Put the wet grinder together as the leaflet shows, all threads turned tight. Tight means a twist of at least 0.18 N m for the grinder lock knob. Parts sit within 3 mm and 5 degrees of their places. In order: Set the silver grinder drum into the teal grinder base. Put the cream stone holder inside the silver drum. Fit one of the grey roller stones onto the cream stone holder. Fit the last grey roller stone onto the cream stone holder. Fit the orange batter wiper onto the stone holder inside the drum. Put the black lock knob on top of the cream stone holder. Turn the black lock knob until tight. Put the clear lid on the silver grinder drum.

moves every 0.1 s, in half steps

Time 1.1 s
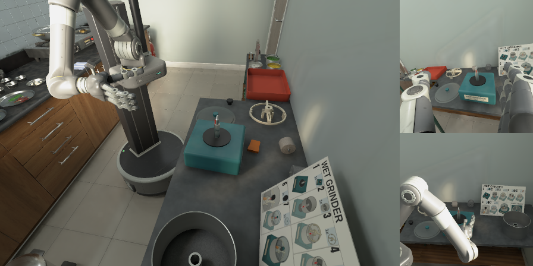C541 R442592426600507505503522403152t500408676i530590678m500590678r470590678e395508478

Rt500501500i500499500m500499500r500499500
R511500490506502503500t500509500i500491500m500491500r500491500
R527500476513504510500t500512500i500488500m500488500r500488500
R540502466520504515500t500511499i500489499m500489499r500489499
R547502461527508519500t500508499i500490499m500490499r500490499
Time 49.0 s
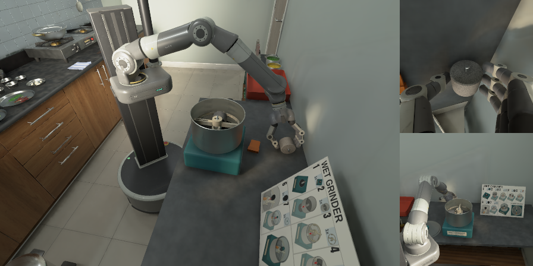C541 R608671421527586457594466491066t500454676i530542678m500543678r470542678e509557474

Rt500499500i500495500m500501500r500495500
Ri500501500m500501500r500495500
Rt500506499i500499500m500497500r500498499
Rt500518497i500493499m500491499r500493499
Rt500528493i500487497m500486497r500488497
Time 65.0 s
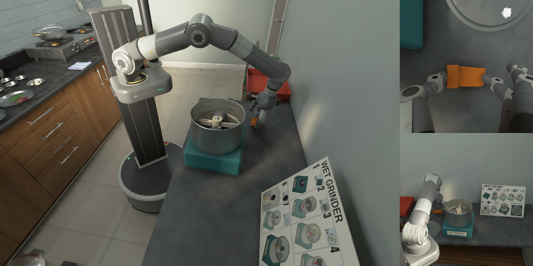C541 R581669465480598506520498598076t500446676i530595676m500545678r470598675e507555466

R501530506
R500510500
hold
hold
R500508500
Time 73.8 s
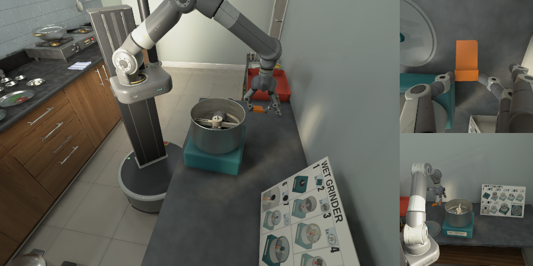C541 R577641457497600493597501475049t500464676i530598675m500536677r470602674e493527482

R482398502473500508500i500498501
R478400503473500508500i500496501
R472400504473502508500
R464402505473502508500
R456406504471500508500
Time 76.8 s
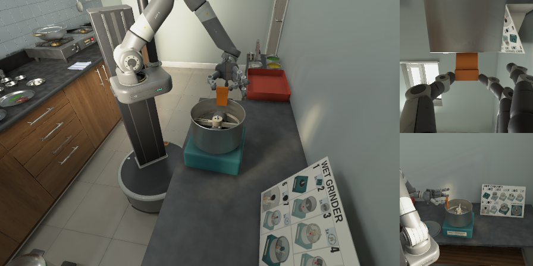C541 R530606445476515404597493475049t500464676i530594676m500536677r470602674e482521521

R498520502
R497538504498500500500
R498536502
R500528500
R498524500
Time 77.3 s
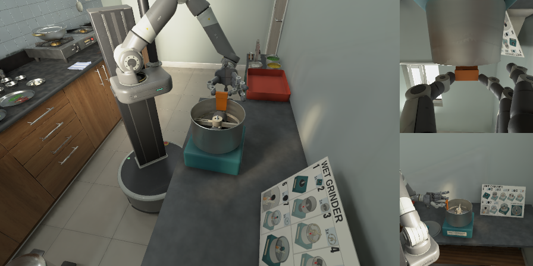C541 R529613446476514404597493475049t500464676i530594676m500536677r470602674e486526522

R498520500
R500512500
hold
hold
Rt500507499m500489498r500505497
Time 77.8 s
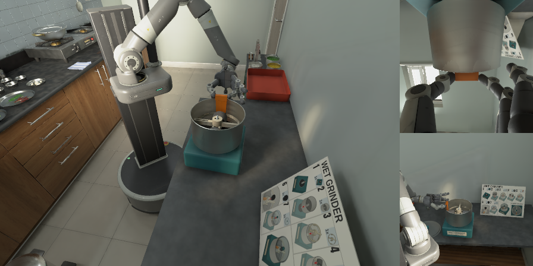C541 R529616446476514404597493475049t500464676i530594676m500536677r470602674e487528522

Rt500502500m500496500r500502499
Rt500499500m500501500r500501500
Rt500498500m500502500r500499500
Rt500497500m500503500
Rt500496500m500504500
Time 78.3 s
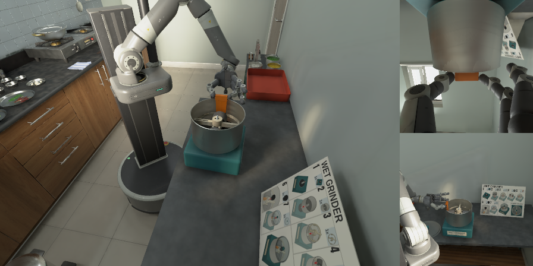C541 R529616446476514404597493475054t500461676i530594676m500539678r470601674e487528522

Rt500489500i500514493m500508500r500510494
Rt500488500i500517491m500506500r500516489
Rt500489500i500521488
Ri500515490r500510492
R501498504t500499500i500512491r500510492
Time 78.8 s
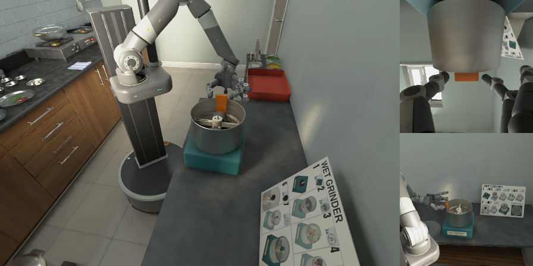C541 R529616446476514404597493475073t500449676i530617663m500545678r470617663e487528522

R506488527t500502500i500509493
R511474549t500503500r500505495
R507452537i500503497r500502498
R504438516
R500456502
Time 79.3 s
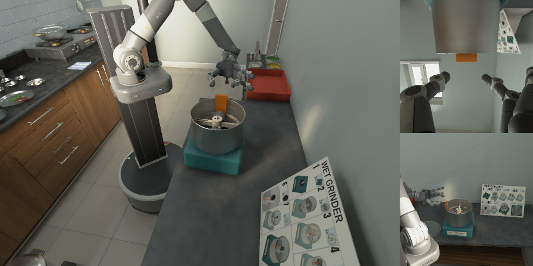C541 R531605454477515404597493475070t500451676i530624657m500545678r470625657e481523525

Ri500501499
hold
hold
Rm500501500
Rt500494502i500495504m500507502r500495504
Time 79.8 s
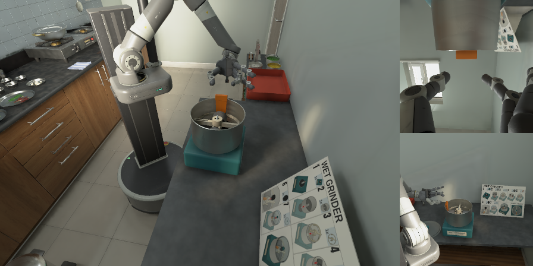C541 R531605454476514404597493475071t500451676i530625657m500545678r470625657e481522525

Rt500479505i500485512m500521504r500485512
Rt500465502i500474517m500530502r500474517
Rt500463498i500472517m500537498r500471517
Rt500476497i500479511
Rt500487497
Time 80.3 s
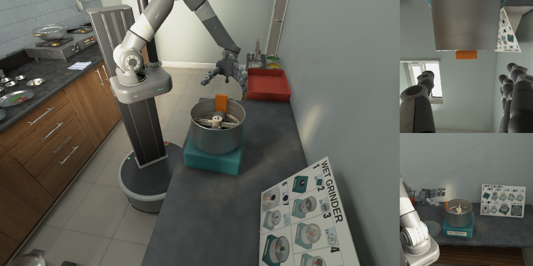C541 R531605454476514404597493475152t500412678i530593677m500587679r470593677e481522525

Rt500492498m500505499
Rt500496499
Rt500502499i500495501m500496500r500495501
R500498498501500496500t500512500i500487501m500488500r500487501
R499496496505502491500t500511499r500488500
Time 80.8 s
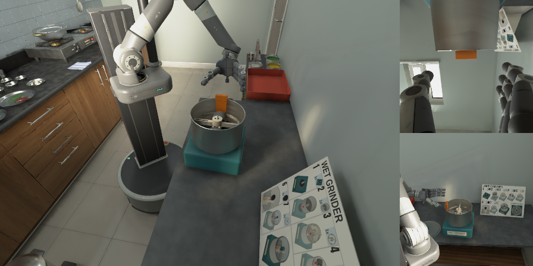C541 R531605454476515404596491475143t500415677i530582679m500582679r470582679e480522524

R499494494508506487500t500509499i500490499m500490499r500490499
R499494492510506483500t500507499i500490499m500490499r500490499
R499494492512508482500t500506500i500490500m500489500r500489500
R497492492512508482500t500506500i500488500m500488500r500488500
R499494494512508480500t500507500i500488500m500488500r500488500
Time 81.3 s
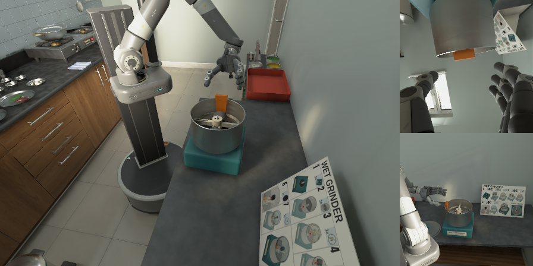C541 R531603452474529408592479467117t500425677i530566678m500565678r470566678e477517519

R499494494512510480500t500508500i500489500m500488500r500488500
R499494494512510480500t500508499i500488500m500488500r500488500
R499494492512510482500t500509499i500488500m500488500r500488500
R499492492512512482500t500509499i500488500m500488500r500488500
R501494494512512480500t500510500i500488500m500488500r500488500
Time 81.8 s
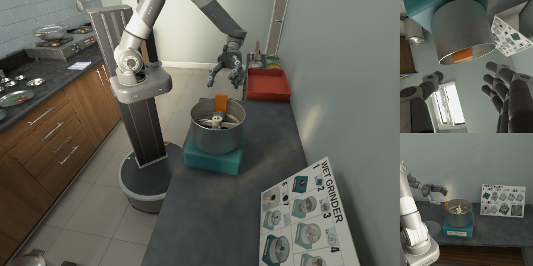C541 R531602450471544415583467454087t500437676i530548678m500547678r470548678e473512512

R501496494510512483500t500511500i500488500m500488500r500488500
R497494492510512483500t500511500i500488500m500488500r500488500
R499494494510512483500t500511500i500488500m500488500r500488500
R499494494510514483500t500512500i500488500m500488500r500488500
R499494494512514484500t500512500i500488500m500489500r500489500
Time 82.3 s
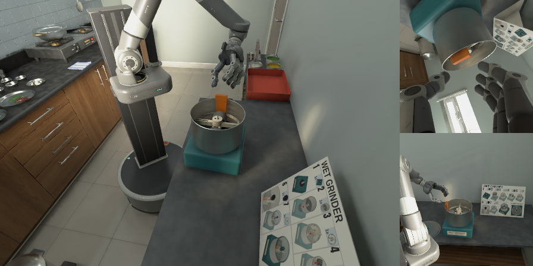C541 R531601449469556423569459441054t500453676i530531678m500530678r470530678e470508507

R499494494512514484500t500512500i500495500m500495500r500495500
R499494492510514485500t500512500i500496500m500496500r500496500
R499496494510514485500t500512500i500498500
R499496494510516485500t500512500
R499494492510516485500t500502499i500498499m500498499r500498499
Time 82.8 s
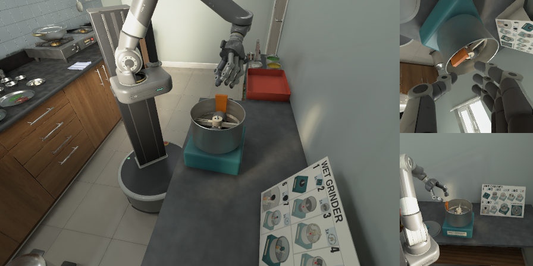C541 R530600447468568434553456428032t500469676i530525678m500525678r470525678e466505502

R499494492510516485500t500503499i500497499m500497499r500497499
R499496492510516487500t500501500i500499500m500499500r500499500
R499496492510516487500t500505499i500498500m500499500r500499500
R499496492510518487500t500508498i500497499m500498499r500497499
R499496492511518489500t500510498i500496499m500496499r500496499
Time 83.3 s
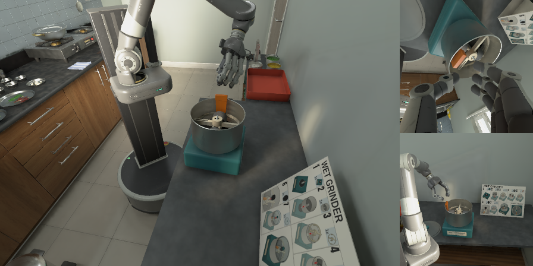C541 R530599445468578447535457416025t500474674i530522677m500522677r470522677e464503498

R499498492511518489500t500499500i500502500m500501500r500501500
R499500492511518489500t500498502m500503501r500503501
R497500490511518489500i500504501r500504501
R499500492511518489500
R499500492511518489500
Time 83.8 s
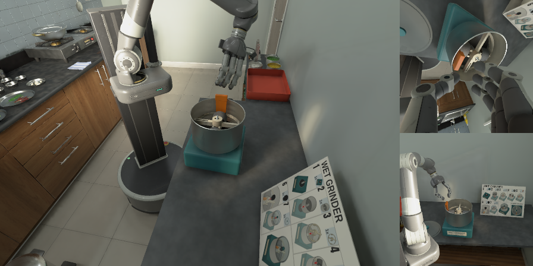C541 R530599443469587461515464408027t500473676i530524678m500524678r470524678e463503494

R499502492511520490500
R499504494511520490500
R499506496511520490500
R497506494509520493500
R497506494509520493500
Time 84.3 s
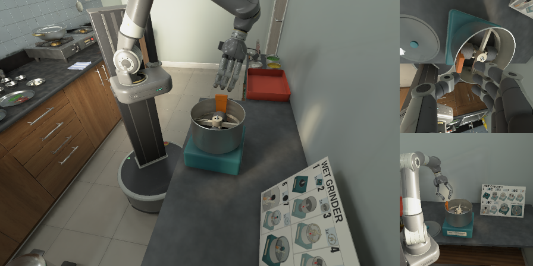C541 R530601442470592475493472404028t500473676i530524678m500524678r470524678e463503491

R499508496511520492500
R500508498511520492500
R500508498509518495500
R500516500508512497500
R500522500504506497500e510506503
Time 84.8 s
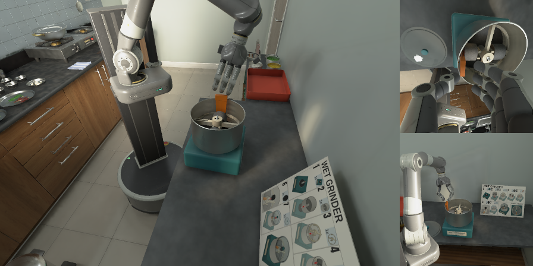C541 R530604442472595488477481404028t500473676i530524678m500524678r470524678e464503487

R498516500
hold
hold
hold
R500522500
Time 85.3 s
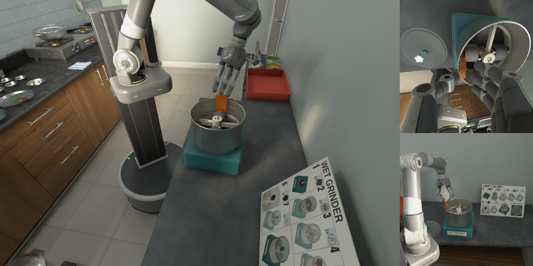C541 R530606442472595488477481405028t500473676i530524678m500524678r470524678e465504488

R500540502
R500542500502500500500
R498534500
R498518500
R500504500
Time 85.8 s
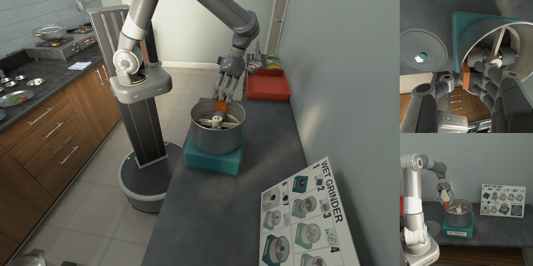C541 R530615442472595489477482404028t500473676i530524678m500524678r470524678e468506488

hold
Rt500505500i500495500m500496500r500496500
hold
Rt500505500m500495500r500495500
Rt500505500i500495500m500495500r500495500
Rt500505500i500495500m500495500r500496500
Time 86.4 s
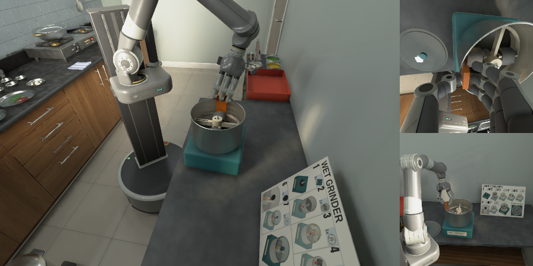C541 R530615442472595489477482404017t500479676i530519678m500519678r470519678e468505488

Rt500505500i500495500m500495500r500495500
Rt500505500i500495500m500495500r500495500
Rt500501500i500495500m500501500r500495500
Ri500499500m500501500r500501500
Rt500506498i500499499m500497499r500498499
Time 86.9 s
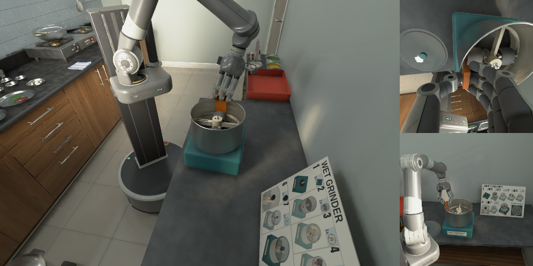C541 R530614442472595489477482404013t500481677i530514679m500517678r470516678e468505488

Rt500511496i500497498m500494498r500496498
Rt500514495i500495498m500493498r500493498
Ri500494498
Rt500512495m500493498
Rr500494498
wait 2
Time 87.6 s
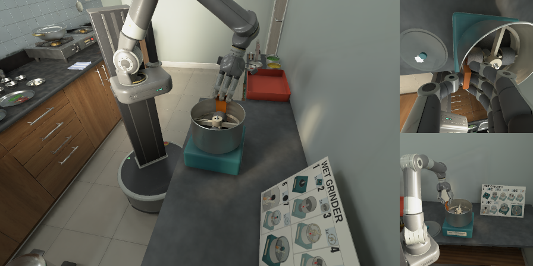C541 R530615442472595489477482404009t500483676i530515678m500515678r470515678e468505488

R493470491
R483440476502500500500
R458442455504498501500
R435460436506496501500
R424482429506496501500
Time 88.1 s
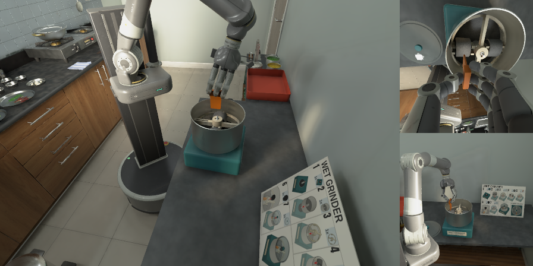C541 R521603433472596491479485404009t500483676i530515678m500515678r470515678e460501485

R423498434506496501500
R443520453504498501500
R468536472502498502500
R488526487
R498508498
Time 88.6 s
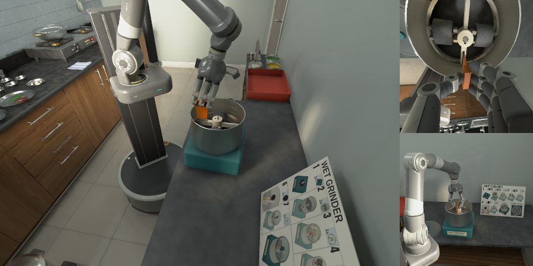C541 R508608422472596494481488403009t500483676i530515678m500515678r470515678e456500481

R498500502500500500500
hold
hold
R500502500498500498500
R498504502497498496500
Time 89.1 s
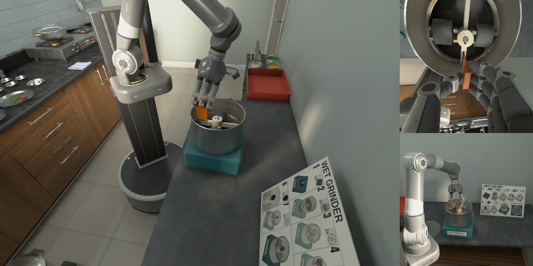C541 R508608422472596493481488403009t500483676i530515678m500515678r470515678e456500481

R498506502
R498506500500500498500
hold
hold
hold
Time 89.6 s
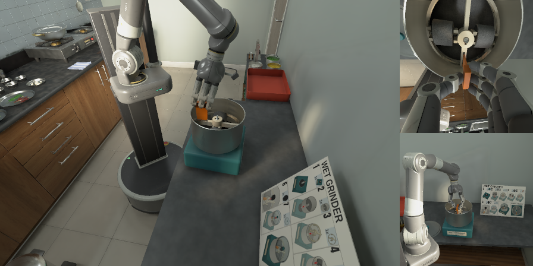C541 R507610422474596493481488403009t500483676i530515678m500515678r470515678e455499481

R500504500
R500506500
R500508500
R500508500
hold
